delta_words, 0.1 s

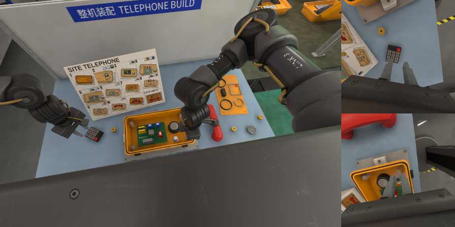R 79 635 216, 0 100 0, 17 0 -99, 16. L -395 628 226, 0 100 0, -41 0 -91, 28. Base. Camera 1559, 0 90 45, 100 0 0

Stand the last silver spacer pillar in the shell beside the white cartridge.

R left 1 down 9 tipaway 0 close 7 L right 0 B500500500
